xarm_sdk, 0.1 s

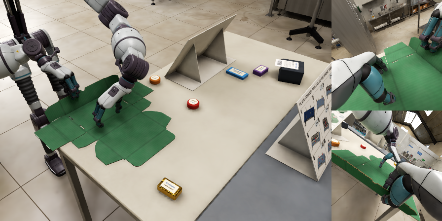R 487 -62 866, 31 2 -95, 95 9 31, 21, tips 21 34 153, 30 75 155, 6 76 155. L 702 -32 841, -21 -1 -98, -2 100 0, 81, tips 22 -7 153, 30 -109 155, 6 -108 155. Base. Camera 1503 -544 1618, -52 57 -63, 74 67 0
right.set_servo_cartesian([487.3, -62.1, 866.3, 162.0, 0.4, 95.3])
right.set_gripper_position(148)
right.move_thumb(21.0, 34.5, 153.0)
right.move_index(29.6, 74.8, 154.8)
right.move_middle(6.0, 76.4, 154.6)
left.set_servo_cartesian([702.3, -31.7, 840.6, -179.8, -11.9, -179.1])
left.set_gripper_position(582)
left.move_thumb(21.8, -6.6, 153.2)
left.move_index(29.7, -108.7, 154.7)
left.move_middle(5.9, -108.2, 154.7)
base.move(0.0, 0.0, 0.0)

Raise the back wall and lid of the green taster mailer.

right.set_servo_cartesian([486.8, -62.0, 864.0, 162.2, 0.4, 95.3])
right.set_gripper_position(116)
right.move_thumb(21.1, 34.1, 153.0)
right.move_index(29.6, 68.8, 154.8)
right.move_middle(6.0, 71.4, 154.6)
left.set_servo_cartesian([714.6, -27.9, 826.4, -180.0, -9.4, -179.1])
left.set_gripper_position(586)
left.move_thumb(21.8, -6.5, 153.2)
left.move_index(29.7, -108.9, 154.7)
left.move_middle(6.0, -108.4, 154.7)
base.move(0.0, 0.2, 0.0)
